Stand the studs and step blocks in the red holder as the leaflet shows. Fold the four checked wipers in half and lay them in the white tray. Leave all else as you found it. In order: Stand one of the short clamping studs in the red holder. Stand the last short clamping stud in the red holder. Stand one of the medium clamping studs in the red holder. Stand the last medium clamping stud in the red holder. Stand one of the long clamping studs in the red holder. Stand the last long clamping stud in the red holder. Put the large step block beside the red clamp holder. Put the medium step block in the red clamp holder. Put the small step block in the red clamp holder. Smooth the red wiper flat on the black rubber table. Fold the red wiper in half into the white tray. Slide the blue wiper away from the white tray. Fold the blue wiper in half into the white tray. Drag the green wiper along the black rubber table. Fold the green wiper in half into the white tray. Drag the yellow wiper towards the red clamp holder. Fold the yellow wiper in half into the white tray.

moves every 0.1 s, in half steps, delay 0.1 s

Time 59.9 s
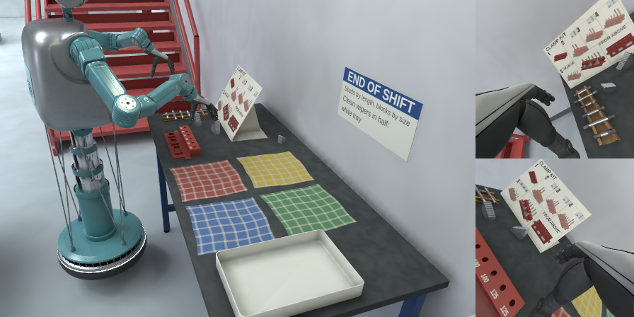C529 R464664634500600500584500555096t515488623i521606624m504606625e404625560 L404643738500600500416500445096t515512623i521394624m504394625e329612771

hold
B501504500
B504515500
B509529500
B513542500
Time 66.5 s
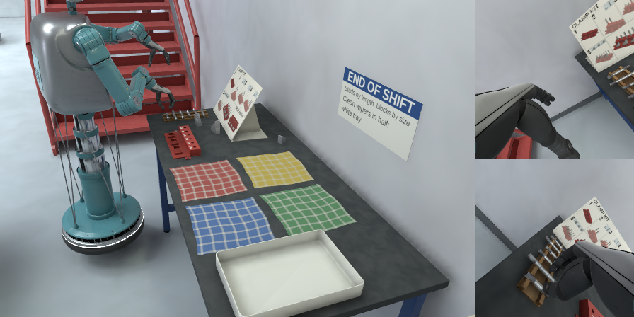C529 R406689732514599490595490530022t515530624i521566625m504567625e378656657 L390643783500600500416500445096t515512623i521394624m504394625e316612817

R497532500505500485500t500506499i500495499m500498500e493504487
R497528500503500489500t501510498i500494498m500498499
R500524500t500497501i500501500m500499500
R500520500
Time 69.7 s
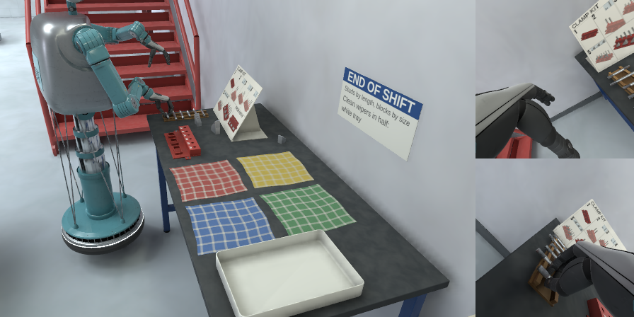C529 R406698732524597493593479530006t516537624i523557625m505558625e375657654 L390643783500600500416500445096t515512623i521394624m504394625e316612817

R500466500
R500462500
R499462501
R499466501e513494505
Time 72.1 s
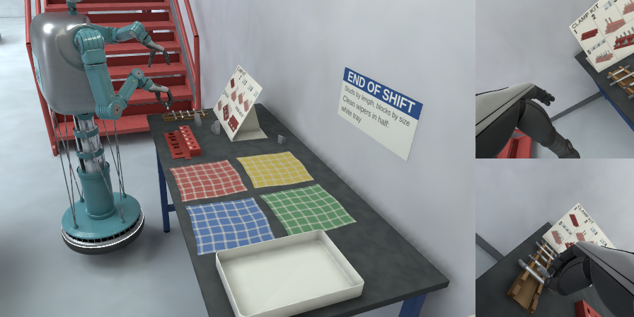C529 R408684729524597501594477525005t517537624i523557625m505557625e355662653 L391643783500600500416500445096t515512623i521394624m504394625e316612817

R520482463530508500500
R522482461531508501500
R522482461530510500500i497481491
R520482463530510500500
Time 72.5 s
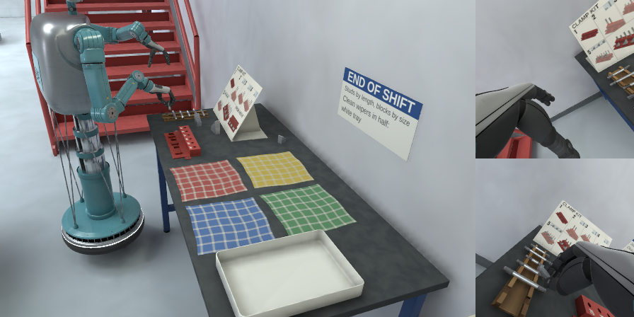C529 R412680722524595520595473514005t517537624i523557625m505557625e353662642 L390643783500600500416500445096t515512623i521394624m504394625e316612817

R520482463531510499500
R520482463531510499500
R520482463530510500500t504529486
R520484463531508501500
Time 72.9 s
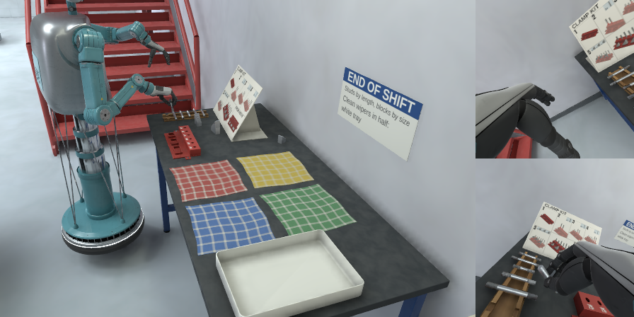C529 R416676715526588539596471501004t517537624i525556625m505556625e350659631 L390643783500600500416500445096t515512623i521394624m504394625e316612817

R520486463533510500500e484482453
R520490463531510499500e481482458
R520494463530510500500e475484466
R520498465530510500500
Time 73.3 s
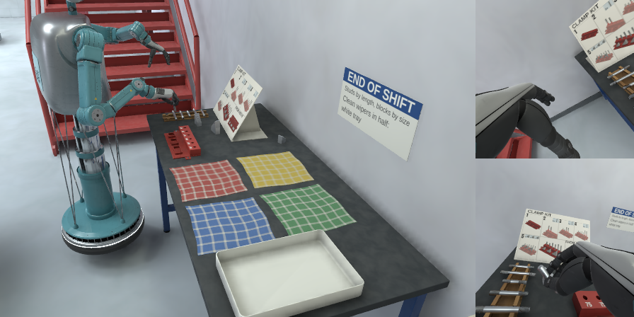C529 R421673708529577556595473488004t517538624i525557625m505556625e346656622 L390643783500600500416500445096t515512623i521394624m504394625e316612817

R520500465531510499500i495480491m500491496
R520504465531510499500
R520506463531510501500t504527488i497481491
R520508463531508501500t504522490i501485493m500494497
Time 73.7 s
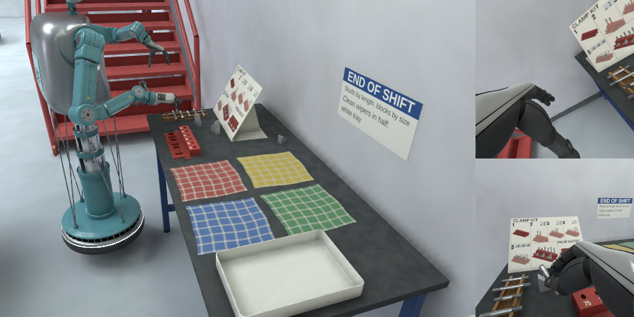C529 R425672701534563570594477476003t517538624i519558625m504555625e339653618 L390643783500600500416500445096t515512623i521394624m504394625e316612817

R520508465531508501500t500515494i500489496m500498500
R520508465530510500500t497492503i496504502m500506504
R514506474521508500500t497496503i499499501m500502503
R506504489510504499500t498498502i500497500
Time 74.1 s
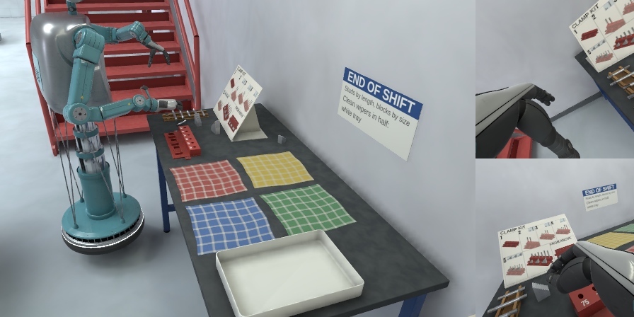C529 R430673693538544581592485465000t517544623i521556625m504551624e332653619 L390643783500600500416500445096t515512623i521394624m504394625e316612817

R501500499t499501501i500495500
Rm500501500
R500500500t500507497i500496498m500498499
R500502503499500501500t500505498i500498498m500499499
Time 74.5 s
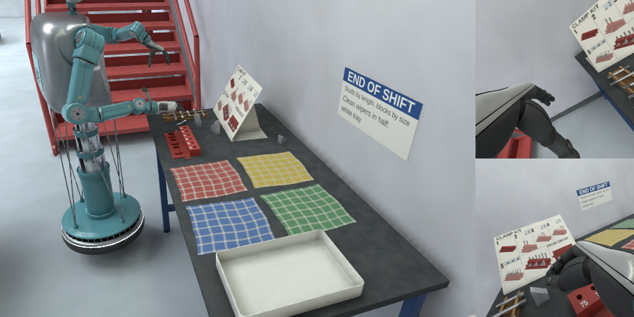C529 R431673693539542582592485463000t515542625i521553626m504551625e331653620 L390643783500600500416500445096t515512623i521394624m504394625e316612817

R500502506496502504500t500501499i500500499m500501500
R498500510490502507500t500494500i500503500m500506500
R499502514485504508500t500495501i500502501m500504501
R501502518481504512500t500494501i500504501m500506501
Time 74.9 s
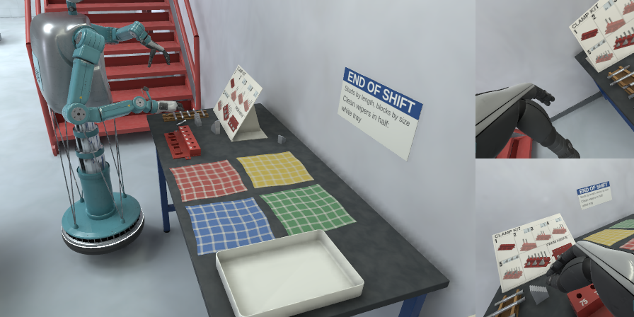C529 R430674694539548579592487463000t515540624i521555625m504554625e333654620 L390643783500600500416500445096t515512623i521394624m504394625e316612817

R500504524477506516500i500503500m500503500
R500504527475506517500t500496500i500503500m500504500
R499504528474508519500t500499500i500501500m500501500
R499504528472508517500t500497500i500503500m500503500e542520540
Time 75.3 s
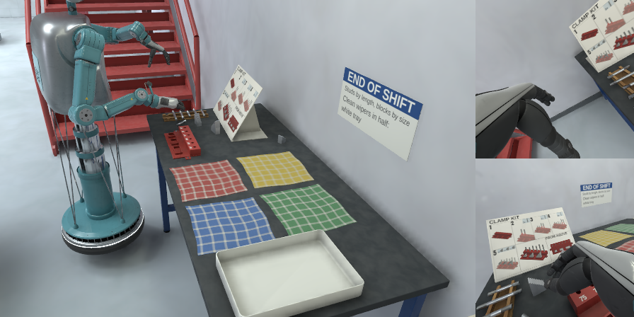C529 R430675698536562570592490461008t515536625i521558625m504558625e338656623 L390643783500600500416500445096t515512623i521394624m504394625e316612817

R500504527472506517500t500498500i500502500m500501500e543520547
R500504527474506519500t500496500i500503500m500503500e543518556
R499506528472506520500t500498500i500501500m500501500e542518564
R499506528472508520500t500497500i500503500m500503500e553512560
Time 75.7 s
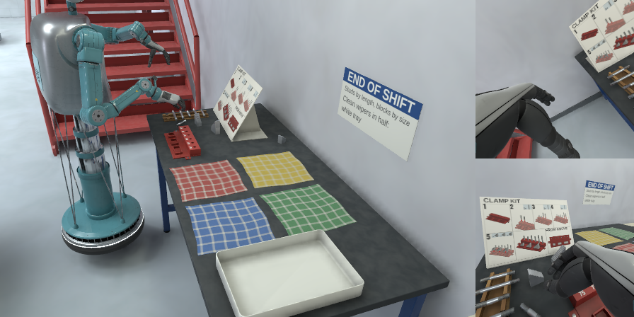C529 R430677703531578554591494458013t515533625i521561626m504560625e347660633 L390643783500600500416500445096t515512623i521394624m504394625e316612817

R500506527474508519500t500499500i500502500e563504554
R502504528474508519500t500497500i500503500m500503500e567498550
R500506527472506517500t500499500e567494552
R500508527472506517500t500498500i500502500m500502500e554494556
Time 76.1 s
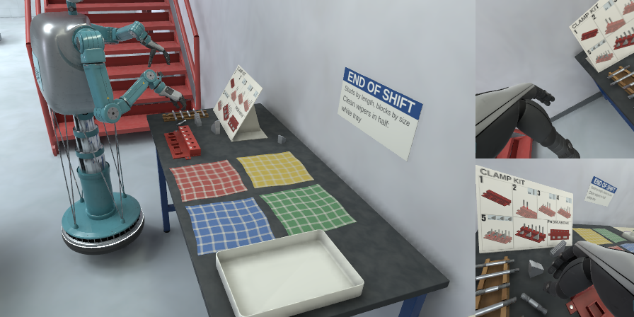C529 R430678708522591536589497454018t515531625i521563626m504563625e359661645 L391643783500600500416500445096t515512623i521394624m504394625e316612817

R500510524475506517500e540492561
R500512521477506516500
R499516517480506513500
R502522511484504512500
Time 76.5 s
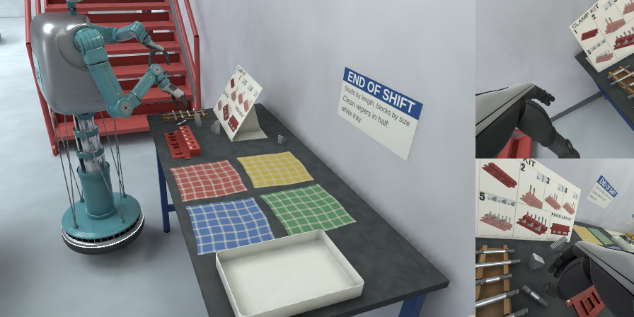C529 R429681713512598518587499450022t514529625i521565626m504565625e368660657 L390643783500600500416500445096t515512623i521394624m504394625e316612817

R503528506485504511500
R501530504487504509500
R500530503490502507500
R501526501491502505500
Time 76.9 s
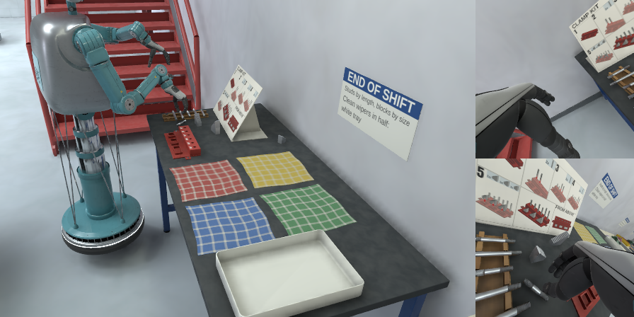C529 R429686714504600506585500447022t514529625i521565626m504565625e370658663 L390643783500600500416500445096t515512623i521394624m504394625e316612816

R501522501493502504500
R501514501496502504500
R500508500497500503500
R500504500
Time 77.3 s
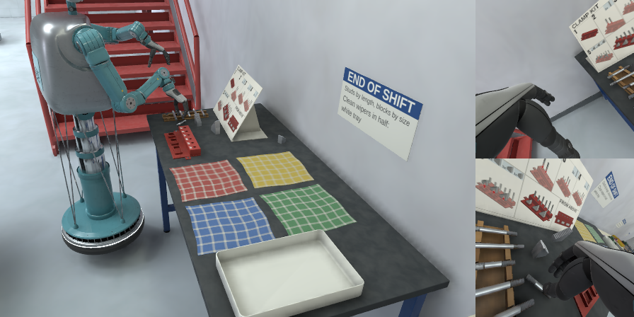C529 R429691714501600501584500446022t514529625i521565626m504565625e371658666 L390643783500600500416500445096t515512623i521394624m504394625e316612817

hold
hold
hold
R501506499
R501512499
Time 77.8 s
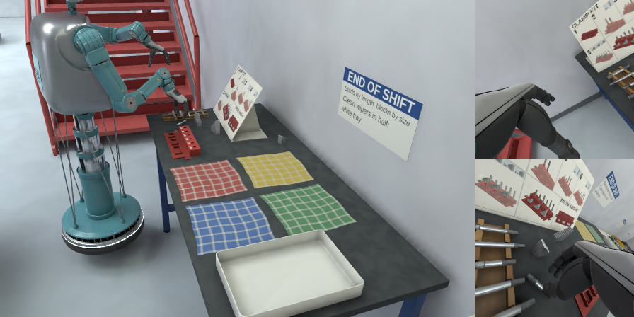C529 R429691714500600500585500447022t514529625i521565626m504565625e371658666 L390643783500600500416500445096t515512623i521394624m504394625e316612817

R499520499
R497524500
R500528500
R500528500
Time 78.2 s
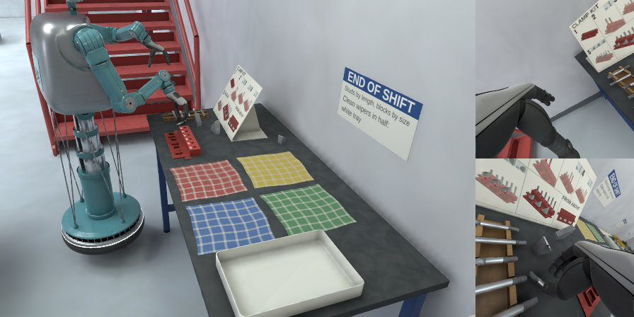C529 R429695714500600500585500447022t514529625i521565626m504565625e370658665 L390643783500600500416500445096t515512623i521394624m504394625e316612817

R500522500
R499516499
R500508500
hold
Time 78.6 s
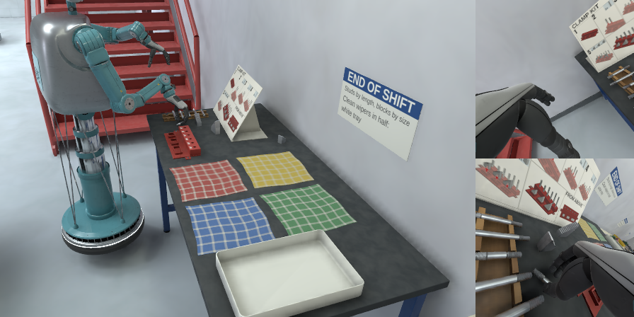C529 R429700714500600500585500447022t514529625i521565626m504565625e369659665 L390643783500600500416500445096t515512623i521394624m504394625e316612817

hold
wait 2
R500502500
R500504500
R500506500
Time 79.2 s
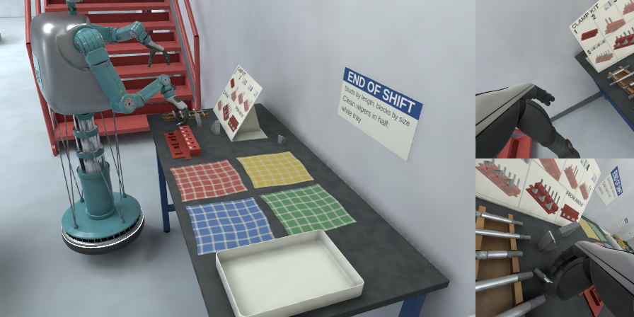C529 R429700714500600500585500447022t514529625i521565626m504565625e369659665 L390643783500600500416500445096t515512623i521394624m504394625e316612817

hold
R500504500
R500504500
R500504500
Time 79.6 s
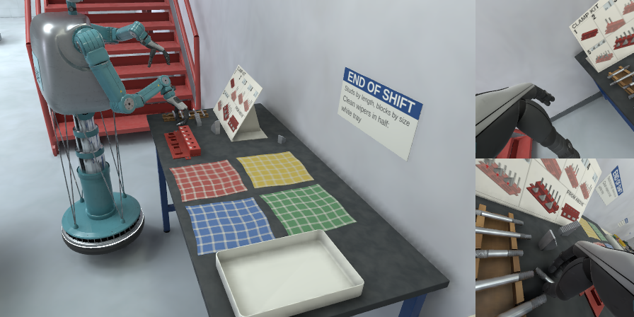C529 R429701714500600500585500447022t514529625i521565626m504565625e369659665 L390643783500600500416500445096t515512623i521394624m504394625e316612817

R500504500
R500504500
R500504500
R500504500
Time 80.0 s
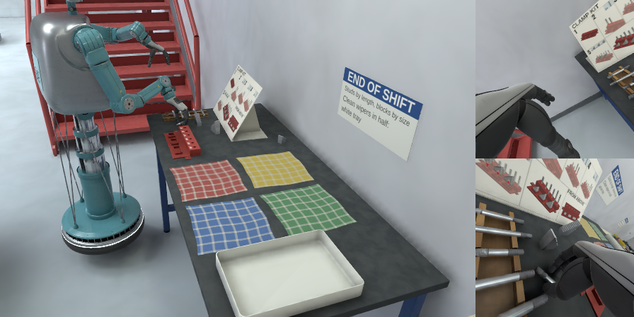C529 R429702714500600500585500447022t514529624i521565626m504565625e369659665 L390643783500600500416500445096t515512623i521394624m504394625e316612817

R500506500t501499500
R500500500
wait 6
R500502500
hold
R500504500
Rt500504500i500496500m500496500
R497504500t500505500i500495500m500495500
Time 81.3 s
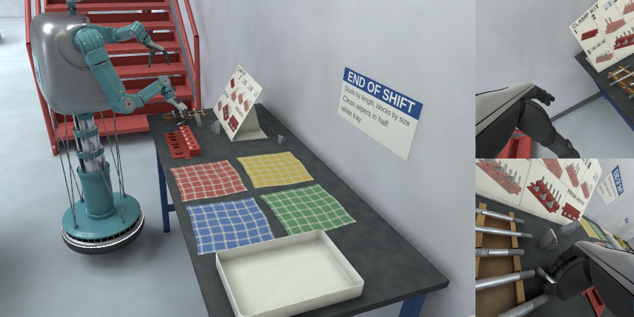C529 R429702714500600500585500447022t515528624i521565625m504565625e369659665 L390643783500600500416500445096t515512623i521394624m504394625e316612817

Ri500494500m500495500
R497502500t500506500i500494500m500495500
Rt500506500i500494500m500495500
Rt500506500i500494500m500495500
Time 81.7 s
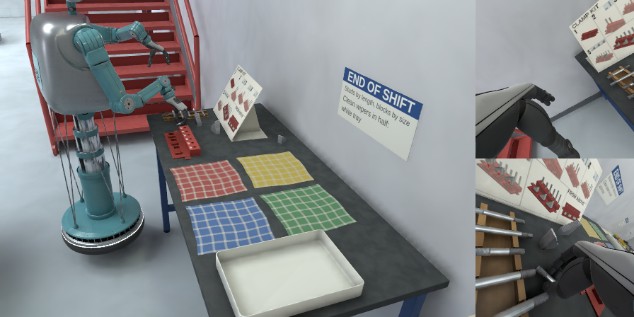C529 R429702714500600501585500447014t515531625i521559626m504560625e368659665 L390643783500600500416500445096t515512623i521394624m504394625e316612817

Rt500508499i500493500m500495500
Rt500505499i500497499m500499500
Rt500508498i499495498m500499499
Rt501512496i499493496m500498498
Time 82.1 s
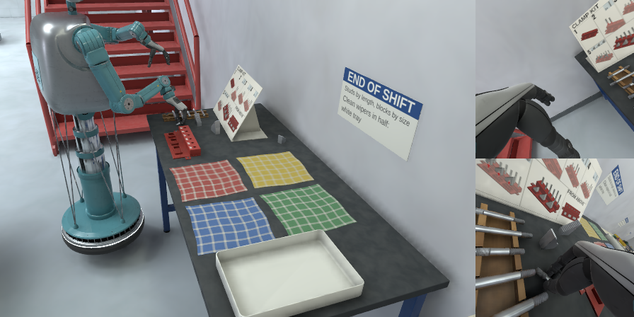C529 R429702714500600500585500447008t515533626i522555627m504556626e368659665 L390643783500600500416500445096t515512623i521394624m504394625e316612817

R500502500t501514495
Rt501513496
Ri499493497
R500502500i499492497m500497499
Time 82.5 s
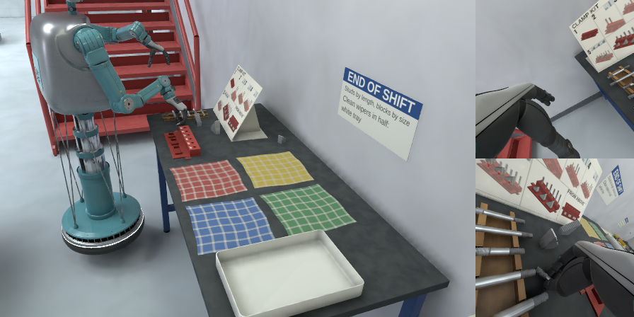C529 R429702714500600500585500447007t515534625i521556626m504556625e368659665 L390643783500600500416500445096t515512623i521394624m504394625e316612817

hold
hold
R500500500
R500498500
R500494500
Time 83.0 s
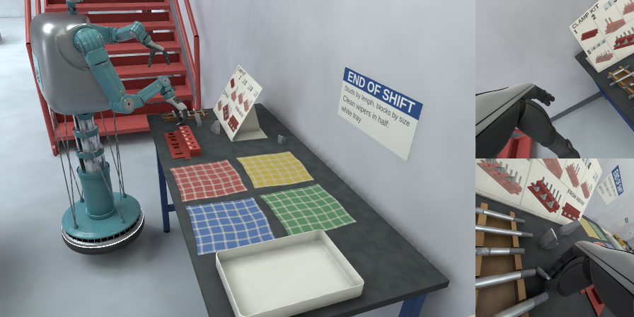C529 R429702714500600500585500447007t515534625i521556626m504556625e368659665 L390643783500600500416500445096t515512623i521394624m504394625e316612817

R500492500
R500490500
R501490499
R501490499
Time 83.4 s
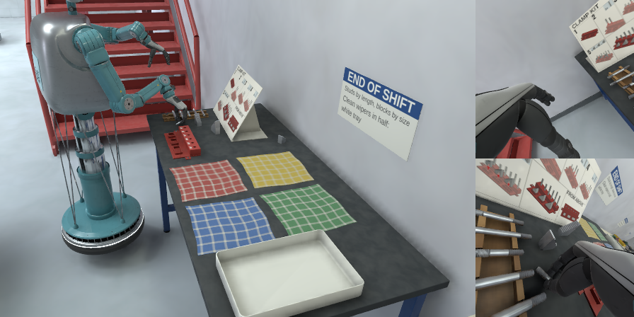C529 R429700714500600500585500447007t515534625i521556626m504556625e368659665 L390643783500600500416500445096t515512623i521394624m504394625e316612817

R500494500
hold
hold
hold
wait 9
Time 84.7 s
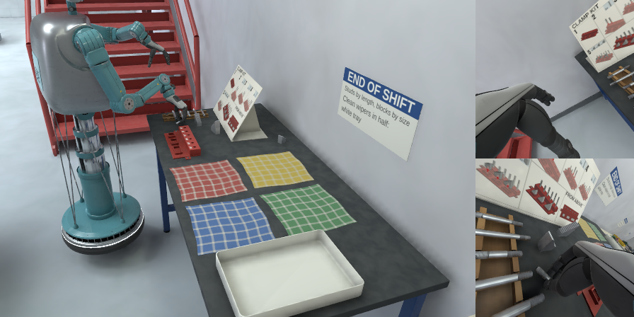C529 R429699714500600500585500447007t515534625i521556626m504556625e369659665 L390643783500600500416500445096t515512623i521394624m504394625e316612817

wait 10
R500496500
R500494500
R500488500
R500484500
R500480500
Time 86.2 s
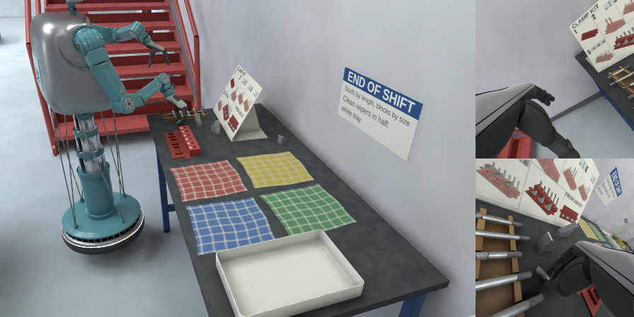C529 R429698714500600500585500447007t515534625i521556626m504556625e369659665 L390643783500600500416500445096t515512623i521394624m504394625e316612817

R500478500
R500476497501500499500
R500476494506500497500
R499478493509500495500
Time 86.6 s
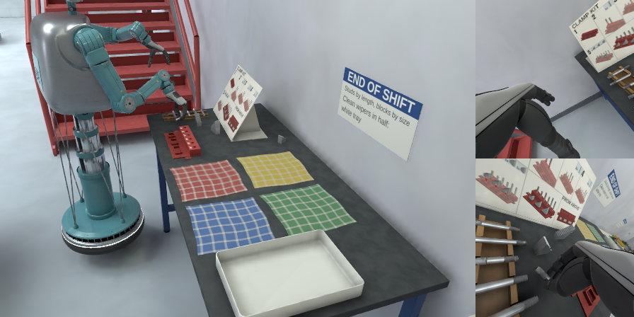C529 R429693714501600501585500447007t515534625i521556626m504556625e369658666 L390643783500600500416500445096t515512623i521394624m504394625e316612817

R500480492513500493500
R500484489516500491500
R501488486519500488500
R499488484520500487500e484508455
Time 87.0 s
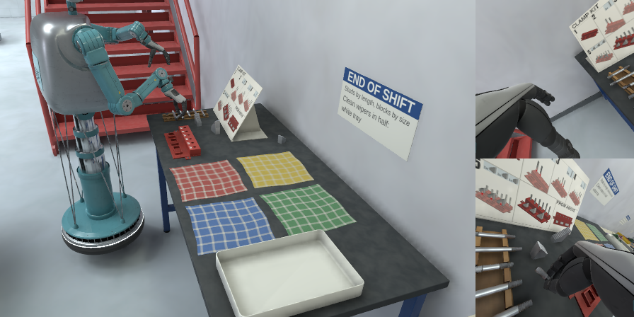C529 R429689713505599510585501447007t515534625i521556626m504556625e367660661 L390643783500600500416500445096t515512623i521394624m504394625e316612817

R501490483522500488500e490504447
R499492484522500488500e487502447
R499492484522500488500
R499490484523498487500
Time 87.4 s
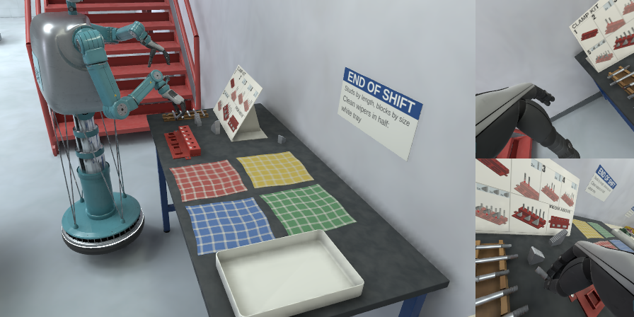C529 R429687710515595527585501447007t515534625i521556626m504556625e363661649 L391643783500600500416500445096t515512623i521394624m504394625e316612816

R501490483522498485500
R501492483520500487500
R502492485522500488500
R501492486523500487500
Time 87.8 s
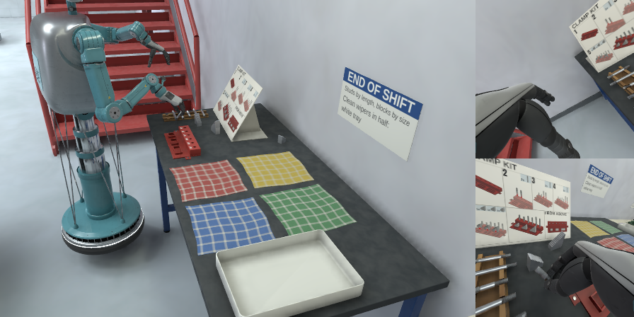C529 R430685707523589540585501448007t515534625i521556626m504556625e358661641 L390643783500600500416500445096t515512623i521394624m504394625e316612817

R499492484523500487500
R499494484520500487500
R501494486517500489500
R502494490516500491500
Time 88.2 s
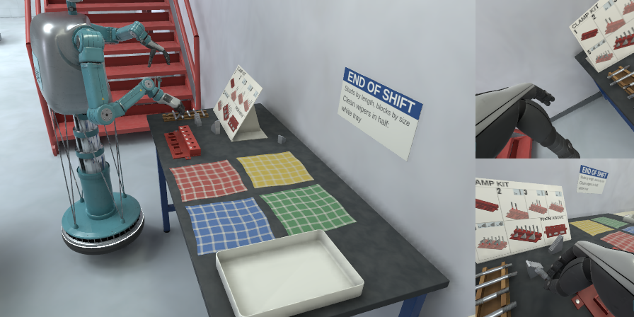C529 R430683705531579553585502448007t515534625i521556626m504556625e352660633 L390643783500600500416500445096t515512623i521394624m504394625e316612816

R500496492512500492500e491494476
R500498494509500495500
R500498497
Rt501510497i500491497m500496498
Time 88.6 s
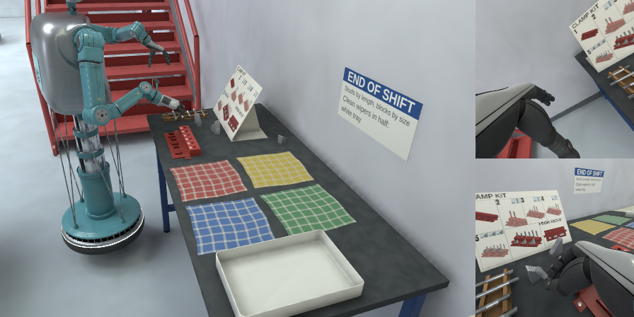C529 R430682703535571561586502448007t515534625i521556626m504556625e350658628 L390643783500600500416500445096t515512623i521394624m504394625e316612817

R499500499501500499500
hold
hold
hold
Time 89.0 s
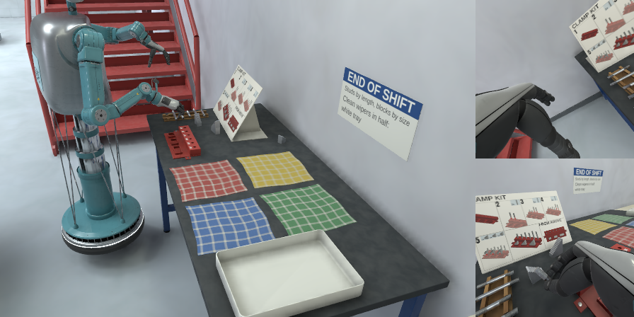C529 R430682703535571561586502448007t515534625i522555626m504556625e349658627 L390643783500600500416500445096t515512623i521394624m504394625e316612817

R501500499
R502500496503500497500
R503500492507500496500
R503502486512500495500
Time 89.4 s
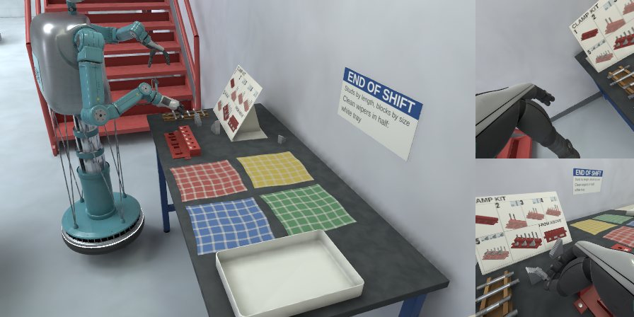C529 R431681702536569563586502449007t515534625i522555626m504556625e349658627 L391643783500600500416500445096t515512623i521394624m504394625e316612817

R502502482515500492500
R502502479517500489500
R505502476519500488500
R507502475520498487500
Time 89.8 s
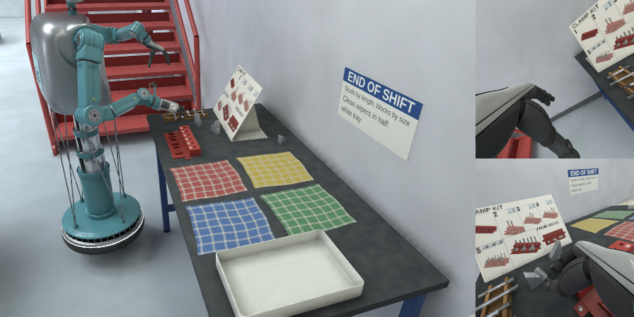C529 R431682699540560570586502449007t515534625i522555626m504556625e345656623 L390643783500600500416500445096t515512623i521394624m504394625e316612817

R508504473523500487500
R507504472523500487500
R507502472523500487500
R507502475523500487500
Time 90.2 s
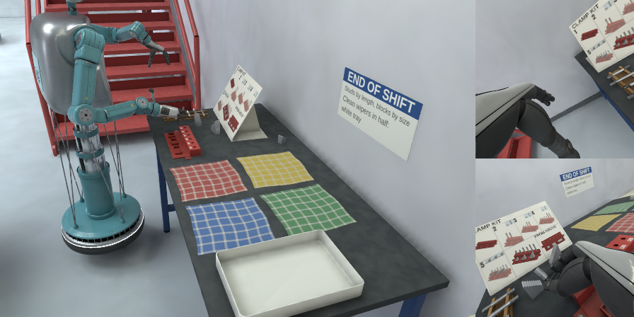C529 R433681693544544578587502450007t515534625i522555626m504556625e338655620 L390643783500600500416500445096t515512623i521394624m504394625e316612817

R507502475523500487500
R507504475522500485500
R508504473522500485500
R507504475523500487500
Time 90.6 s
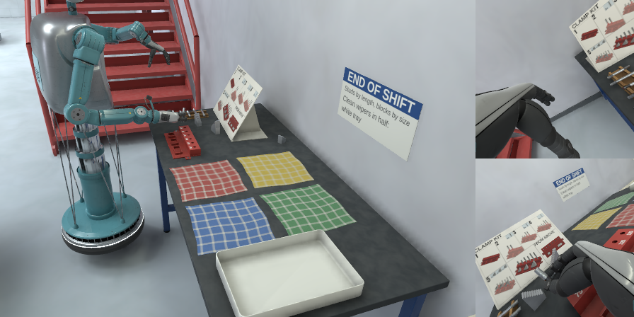C529 R435682688547526584587502451007t515534625i522555626m504556625e329656626 L390643783500600500416500445096t515512623i521394624m504394625e316612817

R505504476522500488500
R505504479519500488500
R505506482517500489500
R505508485515500492500
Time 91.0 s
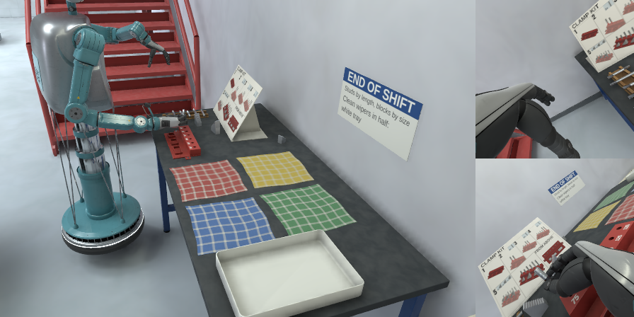C529 R436682683549508587587502451007t515534625i522555626m504556625e325658637 L390643783500600500416500445096t515512623i521394624m504394625e316612817

R503510489509500495500
R502510493507500496500
R503510497t502512497
R501508499e507500493
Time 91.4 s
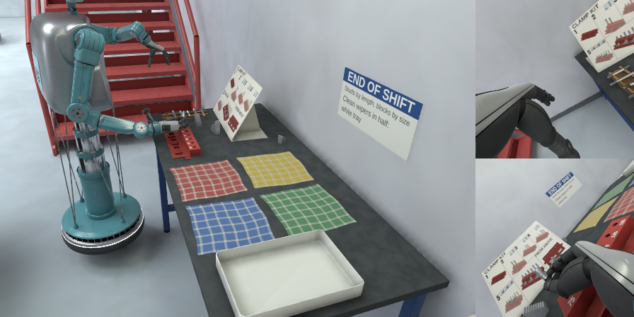C529 R437684681548500587587502452007t515534625i522555626m504556625e327659642 L390643783500600500416500445096t515512623i521394624m504394625e316612817

R500506500
R500504500
R500502500
hold
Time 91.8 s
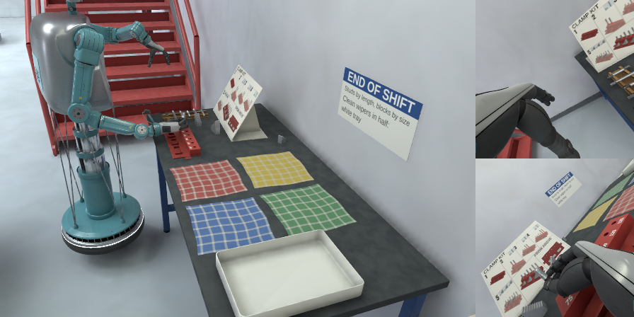C529 R437685681549500587587502451007t515534625i522555626m504556625e328659641 L390643783500600500416500445096t515512623i521394624m504394625e316612816

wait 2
R500502500
R500504500
R499506501
R499508501e505500493
R500508500
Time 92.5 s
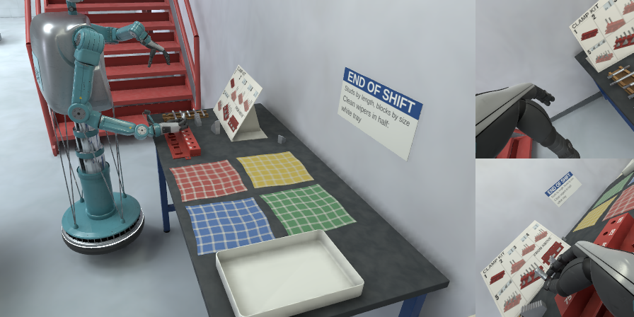C529 R437686681549500587587502451007t515534625i522555626m504556625e328659641 L390643783500600500416500445096t515512623i521394624m504394625e316612817

R500508500
R500508500
R500508500
R500508500
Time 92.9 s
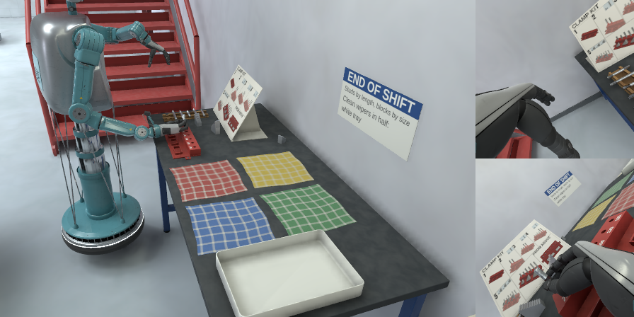C529 R437687681549500587587502451007t515534625i522555626m504556625e329659640 L390643783500600500416500445096t515512623i521394624m504394625e316612817

R500508500
R500510500
R500510500
R500506500
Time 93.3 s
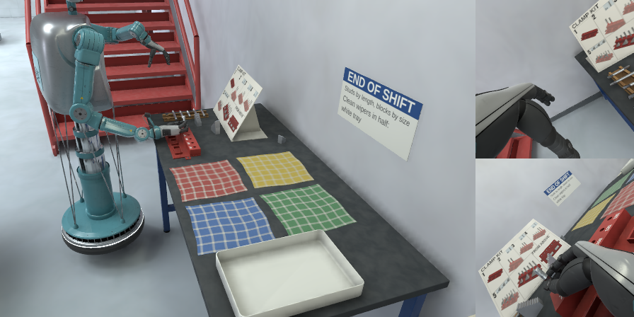C529 R437690681549500587587502451007t515534625i522555626m504556625e330660641 L390643783500600500416500445096t515512623i521394624m504394625e316612817

R500504500
hold
R500502500
hold
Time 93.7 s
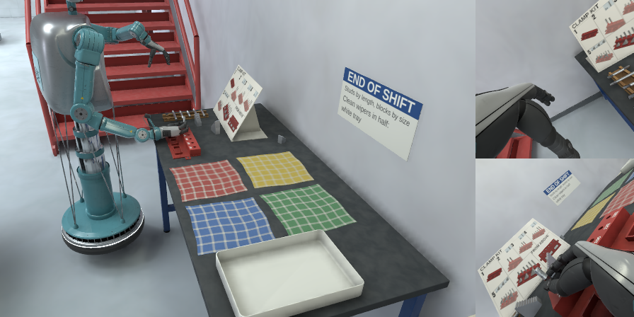C529 R437690681549500587587502451007t515534625i522555626m504556625e330660642 L390643783500600500416500445096t515512623i521394624m504394625e316612817

Rt503512497m501497499
hold
Rt501506498i499496498m500499499
Rt499500500i500499500m499500500
